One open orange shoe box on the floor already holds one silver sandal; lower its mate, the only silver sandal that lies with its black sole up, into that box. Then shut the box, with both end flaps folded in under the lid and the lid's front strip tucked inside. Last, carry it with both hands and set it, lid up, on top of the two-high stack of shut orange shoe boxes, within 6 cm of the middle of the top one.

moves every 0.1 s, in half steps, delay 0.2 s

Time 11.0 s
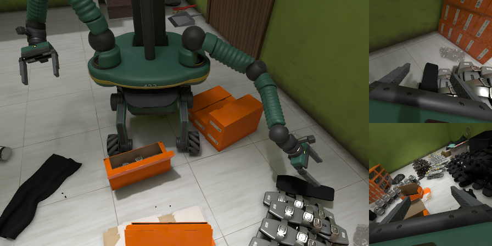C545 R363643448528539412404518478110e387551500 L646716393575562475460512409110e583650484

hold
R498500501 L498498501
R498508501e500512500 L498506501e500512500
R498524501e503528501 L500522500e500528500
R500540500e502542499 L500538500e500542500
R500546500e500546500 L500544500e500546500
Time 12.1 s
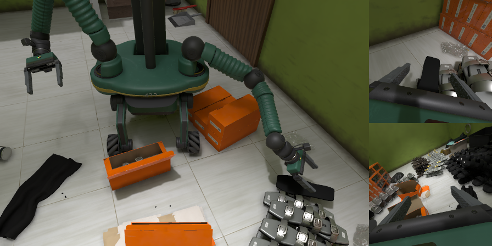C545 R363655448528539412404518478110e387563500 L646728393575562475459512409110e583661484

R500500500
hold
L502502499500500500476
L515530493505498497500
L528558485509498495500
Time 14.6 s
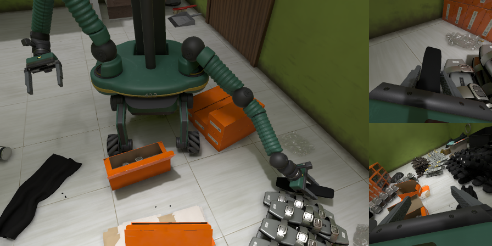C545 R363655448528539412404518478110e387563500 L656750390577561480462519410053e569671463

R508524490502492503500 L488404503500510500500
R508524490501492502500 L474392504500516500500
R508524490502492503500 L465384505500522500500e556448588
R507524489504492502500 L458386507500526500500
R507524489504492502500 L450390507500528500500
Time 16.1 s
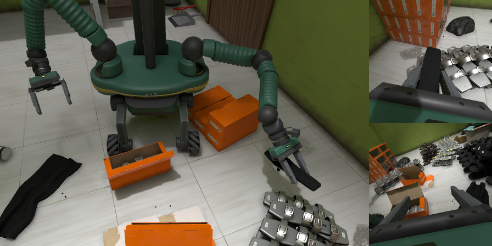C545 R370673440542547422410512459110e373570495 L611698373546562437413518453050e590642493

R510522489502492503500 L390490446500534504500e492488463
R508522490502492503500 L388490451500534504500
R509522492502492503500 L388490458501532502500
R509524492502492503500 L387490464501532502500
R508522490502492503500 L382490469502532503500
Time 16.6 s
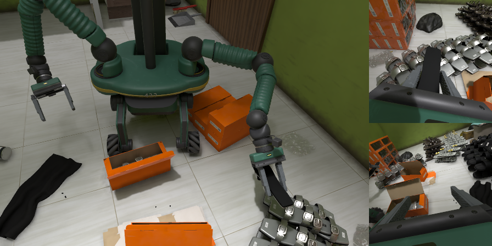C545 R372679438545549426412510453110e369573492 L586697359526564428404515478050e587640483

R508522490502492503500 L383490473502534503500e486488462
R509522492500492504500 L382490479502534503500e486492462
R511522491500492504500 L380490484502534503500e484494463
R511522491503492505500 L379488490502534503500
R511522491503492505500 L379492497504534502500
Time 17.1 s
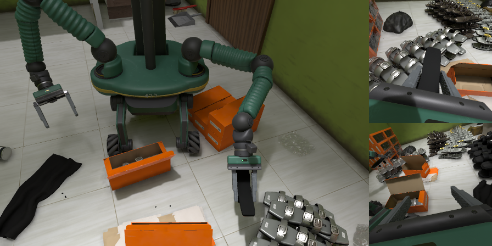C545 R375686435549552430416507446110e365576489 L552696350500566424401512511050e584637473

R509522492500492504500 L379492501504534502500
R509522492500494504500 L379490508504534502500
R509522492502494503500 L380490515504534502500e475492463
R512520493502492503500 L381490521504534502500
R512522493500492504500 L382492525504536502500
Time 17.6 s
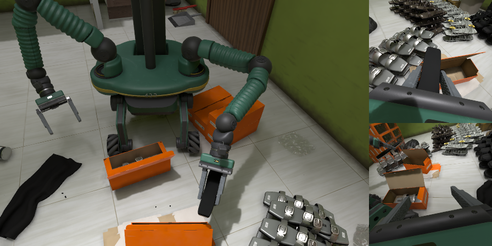C545 R378693433552555435420505441110e361580486 L520694350476567430409510540050e578632463

R511522491500492504500 L383490531504536502500
R511522491502492503494 L385490535504536502500e474498469
R511520491502492503500 L388490543503536501500e470502467
R510520494500492504483 L389490549504536500500e472504470
R510522494500492504500 L392490554504536500500e469508468
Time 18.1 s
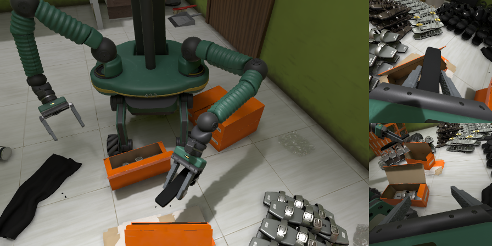C545 R381700430555557439424504435104e358584482 L489693357455569444426507567050e571631454

R512522493500492504489 L394490560504538500500
R511520491500492504500 L397490565504538500500
R511520491500492504488 L402490569504538500500
R512520493500492504500 L408492575504538500500
R512520493500494504500 L408490580504540500500
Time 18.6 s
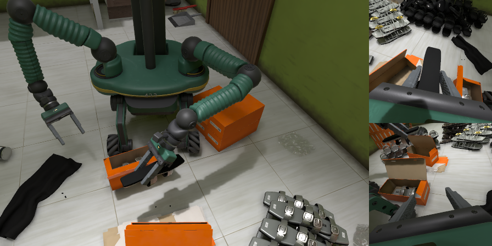C545 R383705428557559443429501430082e356588478 L463691370441571462450505586050e563632446

R507510496502496503500 L414488585504540500500
R502502499 L420490588504540500500
L423488589503540498500
L429490583503536498500
L457492552503522498500
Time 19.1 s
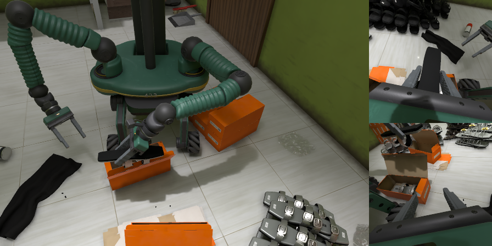C545 R385710427558562447433500426069e355591475 L437689394432573490487501599050e554635438

L486494520
L499496503501502502500
hold
hold
hold
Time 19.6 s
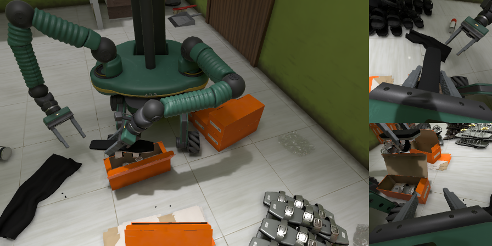C545 R385710427558562447433500426069e355591475 L429689403432573501501499600050e547636435

L503496501499500498500
hold
R500494500
hold
hold
hold
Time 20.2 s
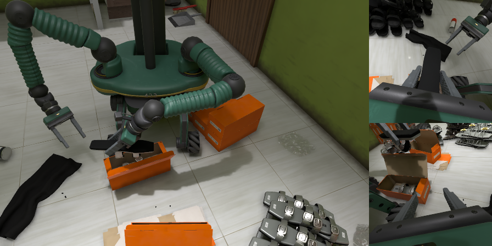C545 R385710427558562447433500426069e355591475 L429689403432573501501500600050e547636435

B498498504
B492491515
B484482531
B476472546
B471465558
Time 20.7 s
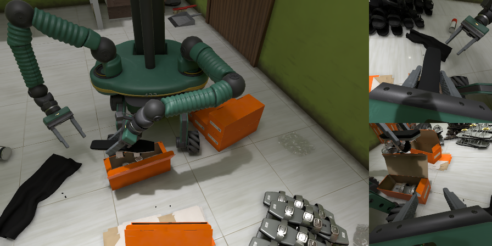C545 R386709426559562448434500425069e354590474 L430689403432573500499499600050e547636437

B467461565
B465459569
B466460568
B469463563
B473469554
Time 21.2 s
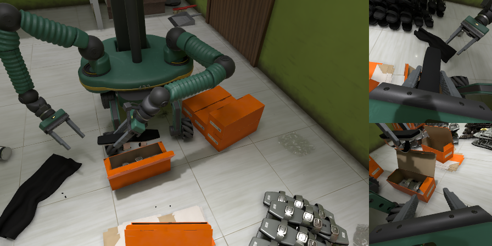C545 R386709425569562462452500412069e345591465 L435689413434573485478500597050e541636471

B479476542
B487485526
B495494511
hold
hold
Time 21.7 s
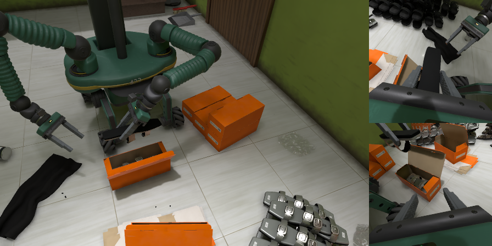C545 R387710424575562475468500405069e340590456 L437689421438573473460500592050e532636497

hold
hold
L494540501496502512500
L489582502491504524500
L488604503490504530500
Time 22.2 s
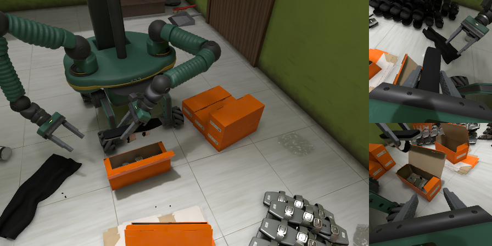C545 R388709424575562475469500405069e340590456 L438689421438573473460500592050e532636498

L489600505489502528500
L491592505492502521500
L498578504495500515500
L507564503496500509500
L510554505497500507500e488540519
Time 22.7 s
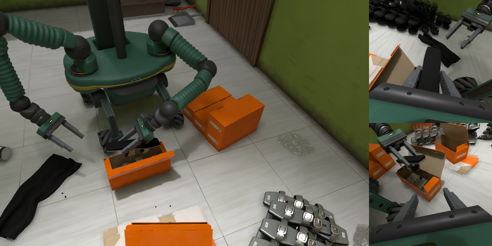C545 R387709424575562476469500405069e340590456 L434713421422555470464498593050e531666506

L517540508e498514513
L521528508501500497500e505502509
L515526505504500491500e504490495
L504528502505500485500e501478478
L496530498507500481500e496468467
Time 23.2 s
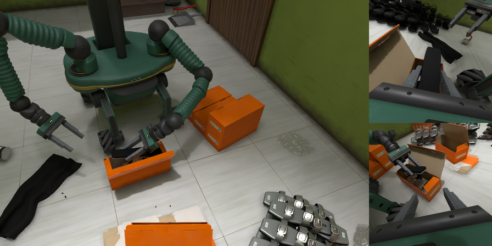C545 R387709424575562475469500405069e340590456 L438727423419550469464498593050e528676511

L493530497507500481500e492466460
L491530496507500481500
L491532496507500481500
L491532496507500481500
L493528497507498481500
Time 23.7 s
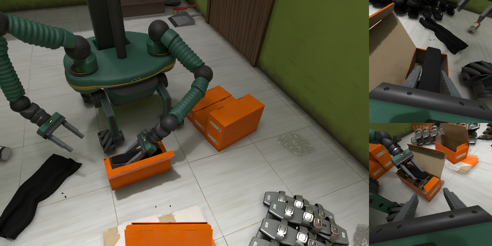C545 R387710424575562475469500405069e340591456 L437736422427563473464498593050e527669503

L496528498507500481500
L497524499507500484500
L498514501504500491500
hold
L500496500499500498500
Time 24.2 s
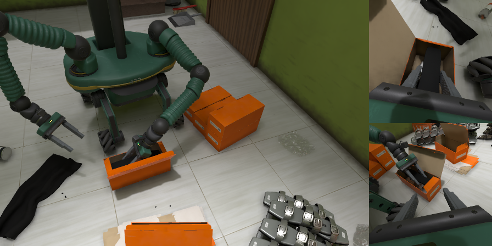C545 R387710424575562476469500405069e340590456 L435745422438576478463497593050e521663494

hold
hold
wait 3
L503496501
hold
hold
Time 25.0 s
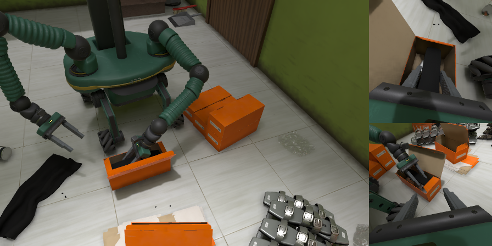C545 R387709424575562475469500405069e340590456 L435745422440577478463498593050e521662493

hold
R525508494499484503496 L500498500500500500520
R548522487499468505493 L501492502
R561528484500462507500 L513468506
R559526485500462507496 L529440513
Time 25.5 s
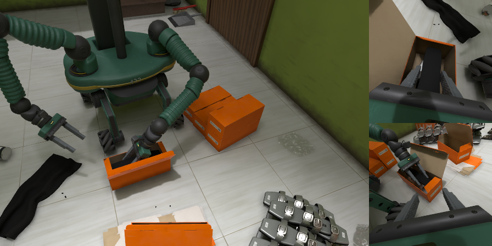C545 R391711424576563481476500403062e341591454 L435745422440577478463498593061e521662493

R556526485500462507500 L553428522
R556528485500462507496 L574432532
R556526485500464507500 L589448539498500504500
R555526483497464507496 L600466545497498507500
R555528483497462507500 L605480549495498508500
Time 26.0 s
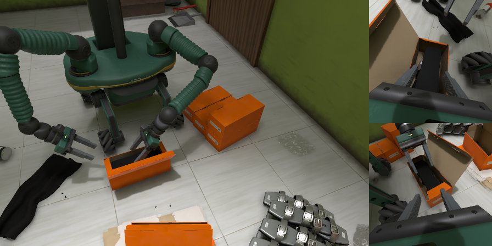C545 R406719419574567508511500401054e354598440 L448731427440577477463498593070e531653500

R553530487500464507500 L602490548495498508500
R541534491500476504500 L586504541495498508500
R529540498499488503500 L568518531495498508500
R520544502498496501500 L534534517
R515540505 L505540504
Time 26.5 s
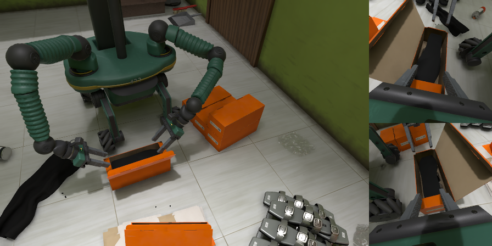C545 R419728416566570528539500408050e369608430 L472729439436572472460500592070e544655525

R509518504
R502492499 L496492498
R488464491 L492444495
R473450479 L484408489500500500508
R456464447 L473394479
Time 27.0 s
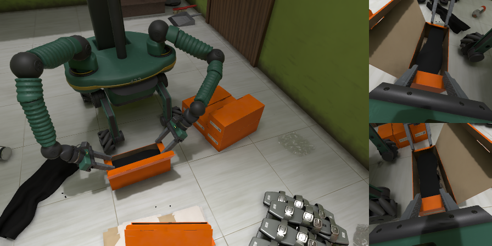C545 R421733416565570528540500408050e371614427 L474733440435571472460500592070e543661529

R449488421500504500500 L462398469500500500509
R465504420501510497500 L454408455
R490508429501514497500 L451418443500500500512
R507512435501518495500 L447442429501500497500
R514512435501522495500 L446466416502500496512
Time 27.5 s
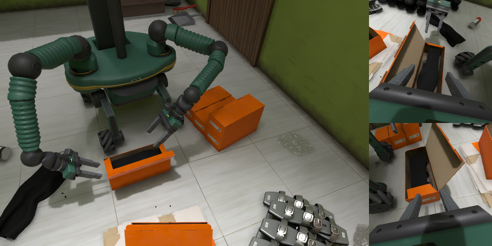C545 R412729400567570525535500406050e369615427 L466708431436571472460500592092e544646521

R518514433500524496500 L445484407501500495500
R518512437500522496500 L449492409500500496500
R512506462499516498500 L467496443
R505500485 L489498478499498498500
hold
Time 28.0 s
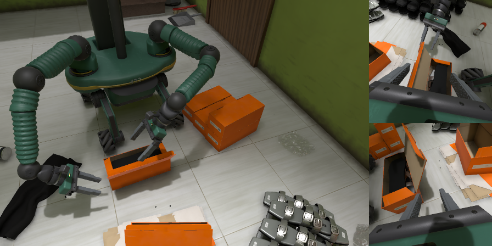C545 R416733384573567514518501402050e369626425 L452701409438574474461499592110e531641497

hold
hold
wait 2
R501496502 L503498501
hold
L501498502
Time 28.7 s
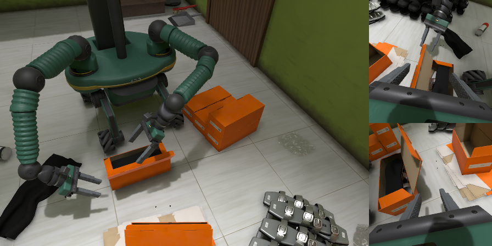C545 R416733383573567512516500401050e369627425 L452702408439574473460500592110e529640495

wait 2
R508498505500494500500 L501526497
R516500507500488500500 L503556493
R520504506500486500500 L503572493
R520502506500488500500 L501562497
R519502507500488500500 L494532520
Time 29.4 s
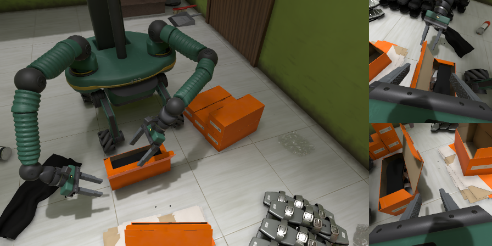C545 R418733384573567515520500402050e370628425 L452708408439574473460500592110e528644495

R519502507500488500500 L482496544
R520502506499490498500 L475476562
R525504510499492498500 L469476573
R547510520500490500500 L468490578
R570516530498490501500 L466508579500502500493
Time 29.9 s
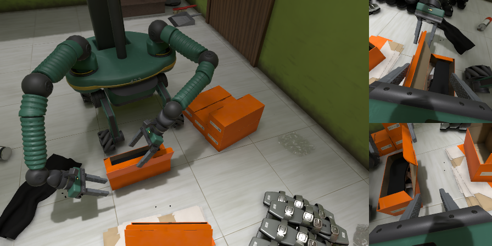C545 R423735386571567523531500405050e375632424 L449714415439574473460500591110e531645498

R581520537498492501500 L469534573
R583520541500494500500 L475552560498502501480
R582520542500496500500 L485564540491500496500
R579520541500496500500 L490566525480500491486
R563514539 L496558512477502489500
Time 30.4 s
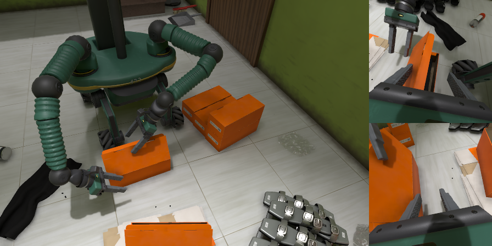C545 R440740394569567528538500408050e384633423 L441720433439574472460501592089e535641503

R544510534 L500548500478500490500
R521502520 L507530484485500495500
L512512474492500498500
R501496502 L513502471
L510502475502500499500
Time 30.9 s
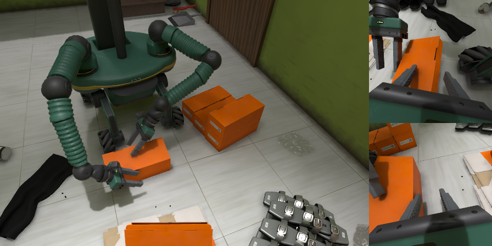C545 R454744402568567530540500408050e390634423 L440734435444573460461519590075e535650504

L508502483509500504500e478456464
L505506492519500507500e474450462
L504508495521498508500e478476471
L502504499520498506500e495512496
L498506504518500506500
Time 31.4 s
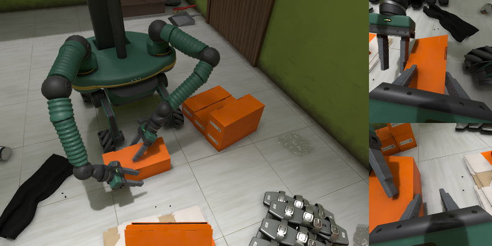C545 R455744403568567530540500408050e390634423 L443735430442573464461514591076e531642497

L497512507518500506500
L496516509516500504509
L496520512516500504500
L493516511515500505500
hold
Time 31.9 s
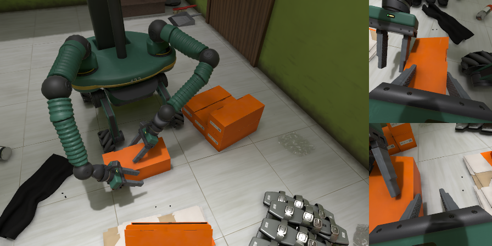C545 R455744403568567530540500408051e390634423 L443735430439574471461503592083e531645498

L495504508505500501500
hold
hold
hold
hold
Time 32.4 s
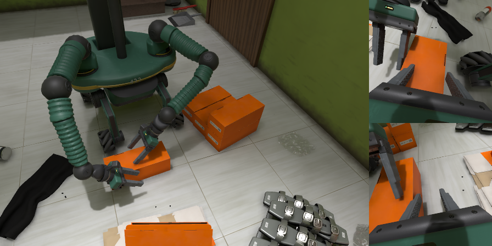C545 R455744403568567530540500408050e390634423 L442736430438574474460498592087e531648498

R493466485504508502500 L501480509510486505500
R483434473508518502503 L509458511515472509500
R474424473513526502500 L521454508513466511500e516434511
R468440487515528502505 L532470513513466511500
R466454498516530504500 L535480516513464513500
R463464504516532504505 L537482515513464513500
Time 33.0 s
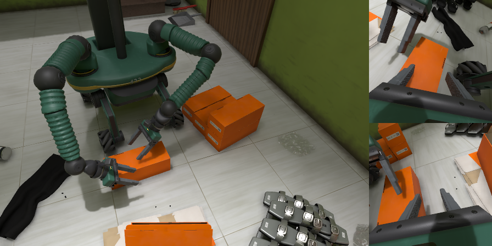C545 R451732398571566524526507404059e387625424 L445730432439573468443488582086e533639499

R461472510518532503500 L537486515513466511500
R462474511518532503506 L537488515513466511500
R463474508516532504500 L537490515512466512500e480440494
R461474510516532504505 L539492514512464512503e486456499
R461474510519532505500 L542496514512464509500e494468506
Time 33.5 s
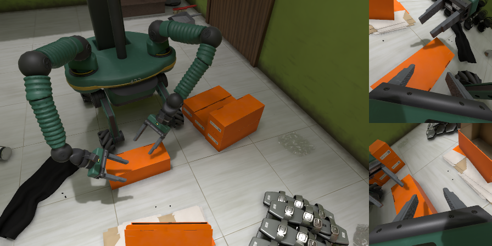C545 R441724400574566513497523403070e378612427 L456727436443570457423472557086e531620499

R461474510519532505505 L540498515512466509500e499478510
R461472510516532504500 L540500515512466512500e502484511
R462474511516532504505 L540502515512464512505e503490510
R462474511516530504500 L540504515512464512500
R460474511516530504506 L540506515513466511500
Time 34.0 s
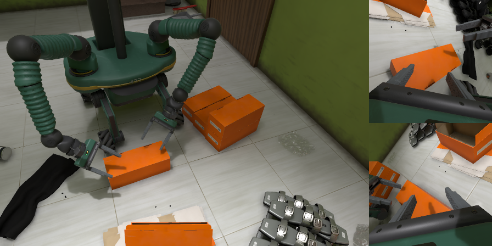C545 R430718402574567501468537413085e372602432 L466727440452570448413459526094e529611501

R460474511516532504500 L540506515513466511500
R461474510518532503505 L539506514511466510500
R462476511518532503500 L524504509506478506500
R464478510516530504500 L509500504503492501503
R476484507509518504500
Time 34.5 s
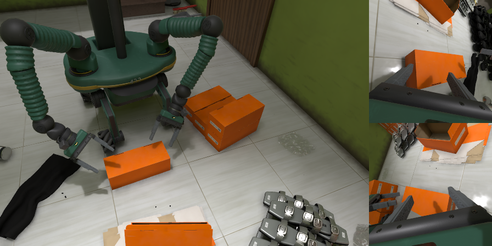C545 R420712404570571491443548433096e368592439 L476729443462572442414449494094e531610505

R492492502503506501500
hold
hold
hold
hold
hold
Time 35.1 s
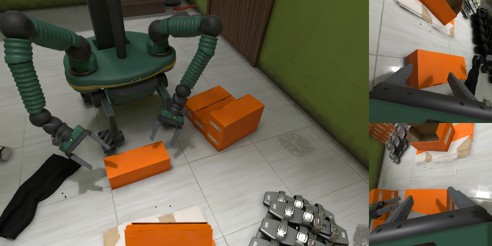C545 R416710406568572487435551443096e367587442 L477729444463573442414450492097e531610504

hold
L497496499
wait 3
R498500501
R494512501499502503500
R489532505499504505500e479522489
R485554509499504505500e454540486
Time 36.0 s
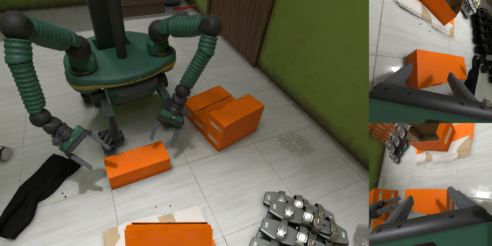C545 R416710406568572487436551443096e367588442 L476729444463573442414450492097e531609504

R482572516498506508500e432558488
R481582523499508510500e414570494
R487580532502508511500e398584506
R497568537503506510500e387596522
R507548538504502507500e383604543
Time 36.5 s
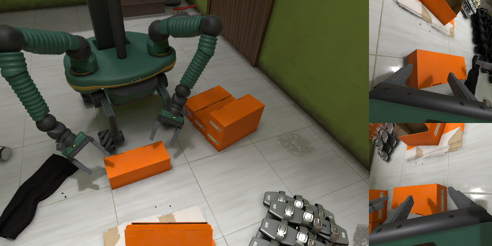C545 R412726409563576483430546446096e354599439 L476729444463573442414450492097e530609504

R514524534505500501500e389606560
R515500524504498495500e401608577
R516476514502494492500e419600582
R512462509499492491500e435592586
R505454501497494490500e453582580
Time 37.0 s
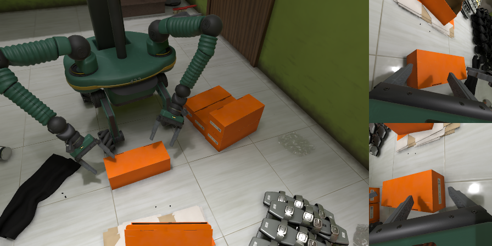C545 R414737417560579485427546449096e325626451 L476729444463573442414450492097e530609504

R501456497497494490500e468564566
R498462497495496491500e483544548
R499478498497498495500e492530529
Re497514511
R500496500
